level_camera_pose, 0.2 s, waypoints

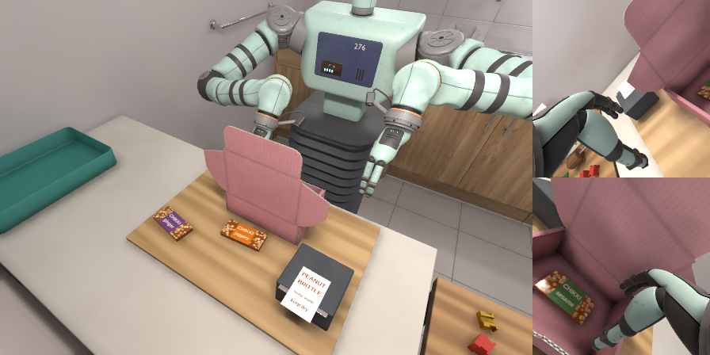R -13 480 556, 1 100 -2, -55 -1 -83, 76, tips 13 -5 105, 18 84 105, 3 83 105. L 225 390 432, 0 100 0, 53 0 85, 69, tips 13 1 105, 18 -80 105, 4 -80 105. Base. Camera 600, 1 67 74, 100 -2 0
R497620389501600498445499417076t500500500i500500500m500500500 L556598358500600500553500585069t500500500i500500500m500500500 B500500500

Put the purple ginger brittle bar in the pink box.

R476617402504600496441499420078t500499500m500501500 Lm500499500 B500499500
